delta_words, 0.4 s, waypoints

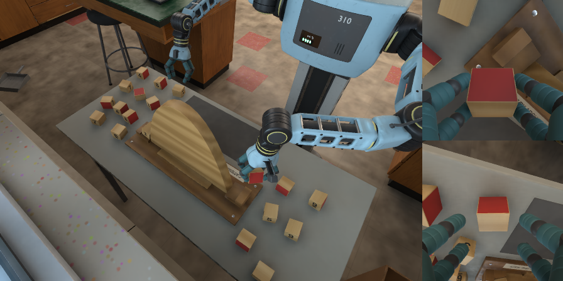R -148 679 881, -13 93 -33, 93 0 -37, 55, tips 19 -36 131, 19 36 131, -19 36 131, -19 -36 131. L 126 649 378, -10 99 3, -99 -10 -13, 40, tips 19 28 131, 19 -28 131, -19 -28 131, -19 28 131. Base. Camera 1520, -1 79 61, 100 1 0

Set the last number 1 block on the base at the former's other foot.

R right 0 tipaway 0 open 1t500500500i500500500m500500500r500500500 L left 39 down 5 near 23 tipaway 11 ccw 36 tipleft 1 close 15t500491498i500514497m500513497r500487497
